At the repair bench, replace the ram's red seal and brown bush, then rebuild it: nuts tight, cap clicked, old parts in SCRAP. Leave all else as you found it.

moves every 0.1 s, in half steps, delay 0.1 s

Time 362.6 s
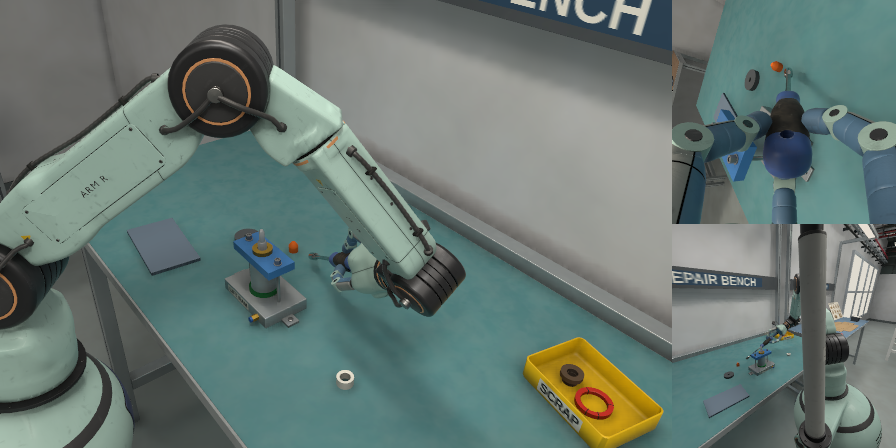C534 R514652444465550580521587455027t500481646i521512646m482511647e475559399

R500518500i487494495
R500506500
hold
hold
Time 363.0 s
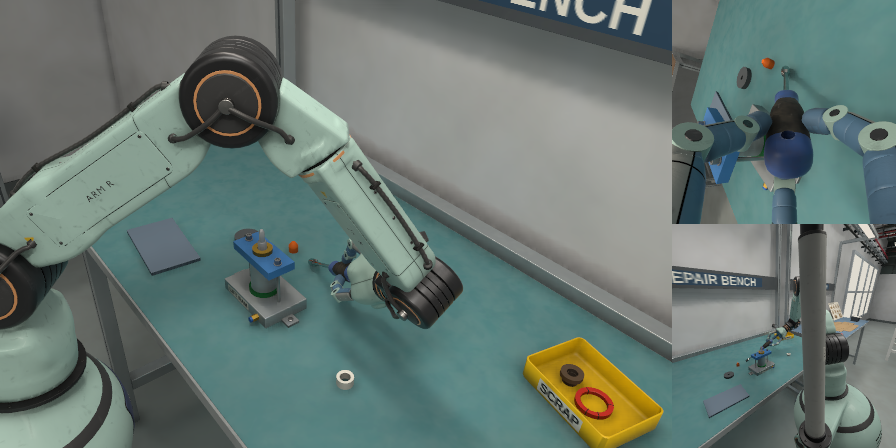C534 R514656444466550580521587455027t500481646i521512646m482511647e477561399

Rt500505498i493497497m507496497
Rt500499500i499500500m501500500
Rt500498500i502501500m498501500
Rt500497500i503502500m497502500
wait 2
R503510496t500499500
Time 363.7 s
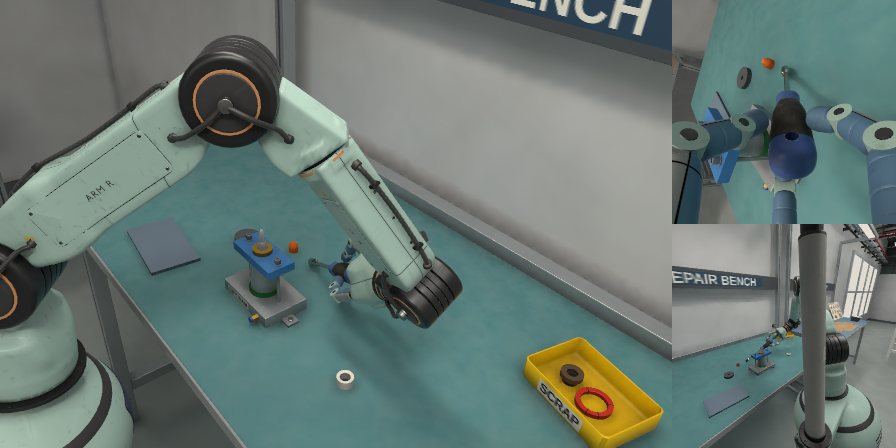C534 R514656444466550580521587455034t500478647i524514647m479513647e477561399

R505524488
R507540483
R510550479
R508554480
